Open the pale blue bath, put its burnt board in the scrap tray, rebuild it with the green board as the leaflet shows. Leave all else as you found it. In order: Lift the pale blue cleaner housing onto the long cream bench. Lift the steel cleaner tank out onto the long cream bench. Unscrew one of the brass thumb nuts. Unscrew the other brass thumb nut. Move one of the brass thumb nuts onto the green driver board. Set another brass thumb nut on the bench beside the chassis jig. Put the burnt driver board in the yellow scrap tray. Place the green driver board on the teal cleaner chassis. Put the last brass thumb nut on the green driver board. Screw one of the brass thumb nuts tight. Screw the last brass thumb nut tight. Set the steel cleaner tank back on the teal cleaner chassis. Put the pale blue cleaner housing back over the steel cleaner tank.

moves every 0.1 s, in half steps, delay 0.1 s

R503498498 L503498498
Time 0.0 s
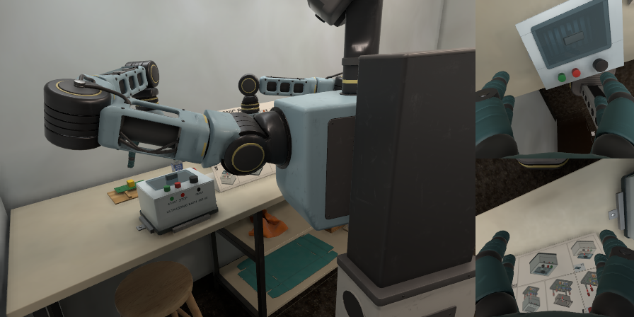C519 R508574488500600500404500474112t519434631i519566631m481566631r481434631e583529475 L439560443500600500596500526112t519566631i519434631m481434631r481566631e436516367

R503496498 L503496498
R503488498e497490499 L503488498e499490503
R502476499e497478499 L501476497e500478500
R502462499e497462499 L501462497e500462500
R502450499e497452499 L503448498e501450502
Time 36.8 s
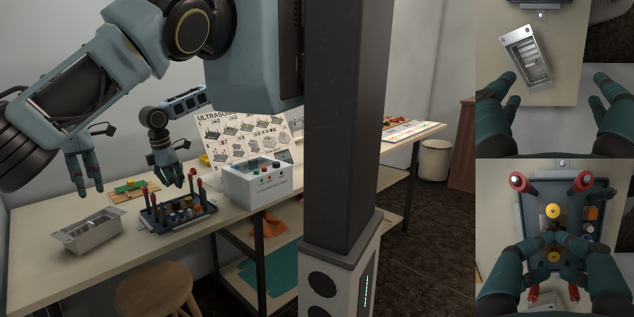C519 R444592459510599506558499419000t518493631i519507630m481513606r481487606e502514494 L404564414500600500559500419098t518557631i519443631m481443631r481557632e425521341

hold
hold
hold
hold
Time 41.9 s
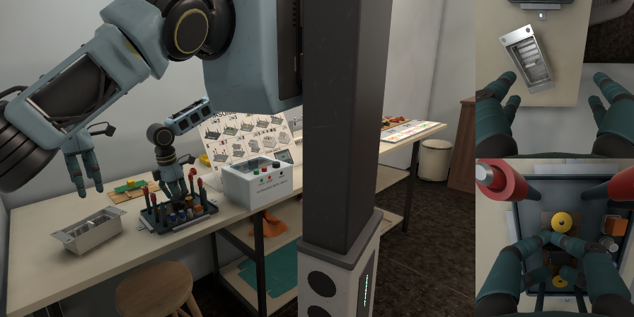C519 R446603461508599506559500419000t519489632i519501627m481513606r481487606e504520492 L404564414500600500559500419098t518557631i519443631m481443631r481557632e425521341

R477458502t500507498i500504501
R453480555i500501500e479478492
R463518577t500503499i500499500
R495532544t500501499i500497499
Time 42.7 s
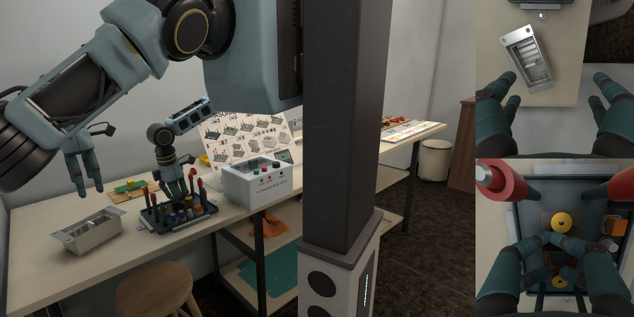C519 R446603461508599506559500419000t518489632i519500627m481513606r481487606e504519492 L404564414500600500559500419098t518557631i519443631m481443631r481557632e425521341

R484460501t501507498i500505503
R464460520t501506498i500501501
R471474516t500503499i500499499
hold
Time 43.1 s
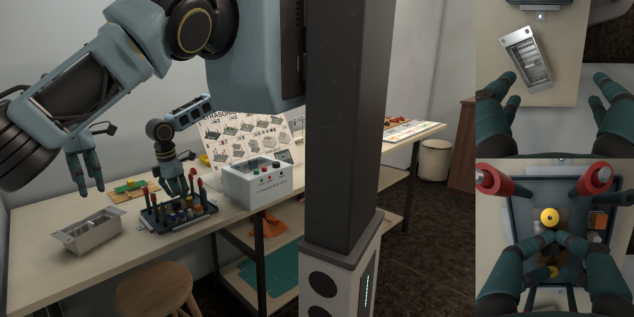C519 R445599460509599506559500419000t519494630i519507630m481513606r481487606e503518492 L405563414500600500559500419098t518557631i519443631m481443631r481557632e425521341

Rt500501500i500497499
hold
hold
R495522535i500498499
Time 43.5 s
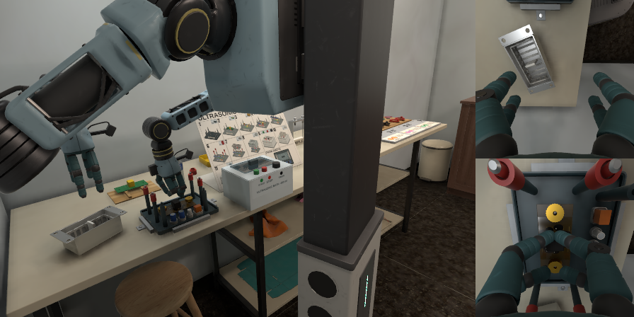C519 R444598460509599506559500419000t519493631i519507630m481513606r481487606e503518492 L404564414500600500559500419098t518557631i519443631m481443631r481557632e425521341

R492540558500502500500
R505540534
R529524484
R550508442e511508506
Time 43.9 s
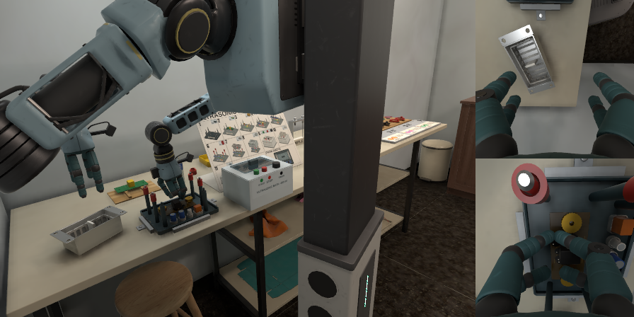C519 R443603466509599506558500418000t519493631i519506630m481513606r481487606e503519491 L404564414500600500559500419098t518557631i519443631m481443631r481557632e425521341

R557498426
R525474457i500507503
R477456502t500507497
R453478555i500500501
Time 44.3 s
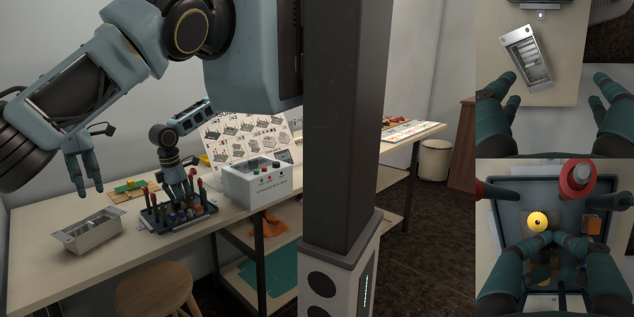C519 R449602457509599507558501419000t519492631i519506629m481513606r481487606e504520492 L404564414500600500559500419098t518557631i519443631m481443631r481557632e425521341

R460518577t500502498i500498500
R495534544t500501499
R527524488
R552508442i500498499
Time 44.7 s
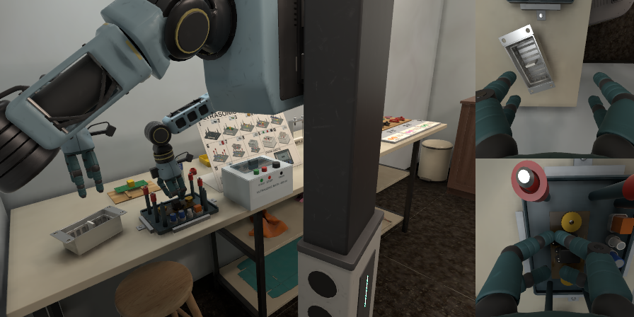C519 R443603465509599506558499418000t518493630i519506630m481513606r481487606e503519491 L404564414500600500559500419098t518557631i519443631m481443631r481557632e425521341

R558498428
R525476457i500505502
R476458504t501507498
R452480554t501504499i500499500
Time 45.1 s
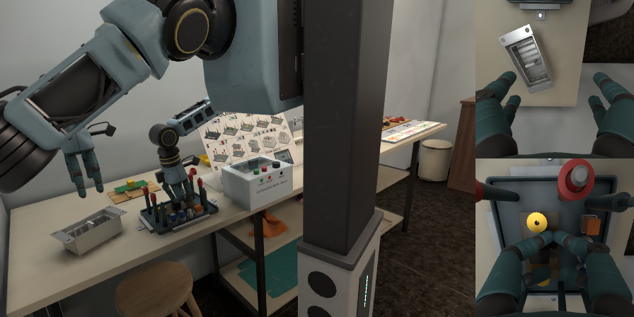C519 R449602457509599507558500419000t518492631i519506630m481513606r481487606e505520492 L405564414500600500559500419098t518557631i519443631m481443631r481557632e425521341

R461518578t500502499
R495534544i500498499e503502500
R527524488
R552508442i500498499
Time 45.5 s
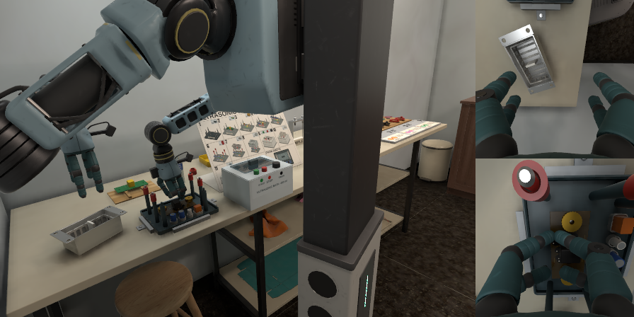C519 R444603465509599506558500418000t518493630i519505629m481513606r481487606e503519492 L404564414500600500559500419098t518557631i519443631m481443631r481557632e425521341

R558496428
R524476458t500504499i500505502
R476458504t501506498i500501501
R452480554i500499500
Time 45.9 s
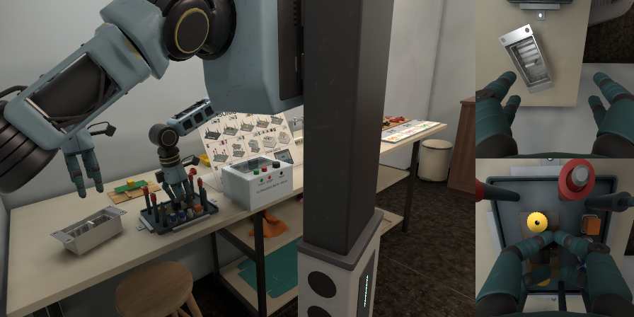C519 R449602457509599507558501419000t518493631i519506629m481513606r481487606e505520492 L405564414500600500559500419098t518557631i519443631m481443631r481557632e425521341

R463518577t500502499
R496532542
R527524488
R552508442
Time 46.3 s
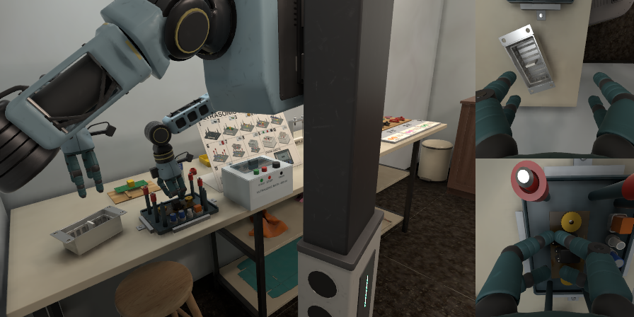C519 R443603465509599506558499418000t519493630i519507630m481513606r481487606e503519491 L404564414500600500559500419098t518557631i519443631m481443631r481557632e425521341

R557498429e511508506
R524476458i500505502e497492503
R476458506t501507498
R452480554t501504499i500499500
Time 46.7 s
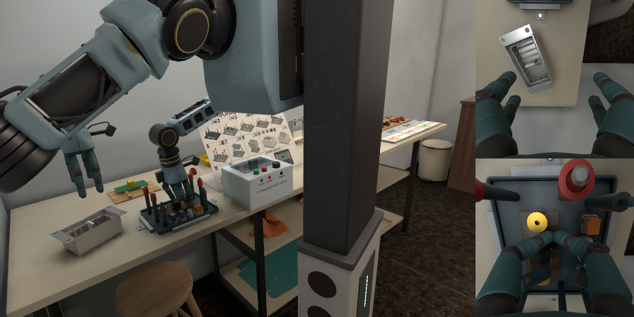C519 R449602457508599507558501419000t518493630i519506630m481513606r481487606e505520492 L405564414500600500559500419098t518557631i519443631m481443631r481557632e425521341

R460518577t500502499i500498499
R496532542
R527524488
R554508443
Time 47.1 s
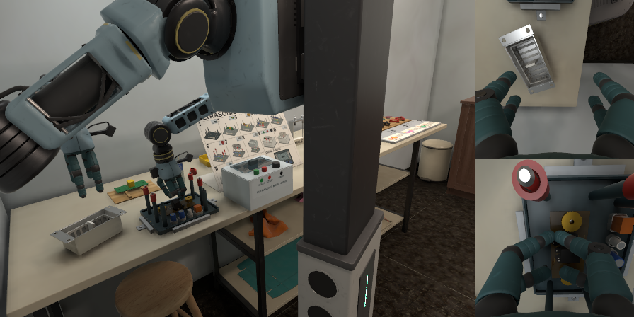C519 R443603465509599506558499418000t519493630i519507630m481513606r481487606e503519491 L404564414500600500559500419098t518557631i519443631m481443631r481557632e425521341

R558498428
R524476458t500504499i500505503
R476458504t501506498
R452478554i500499500
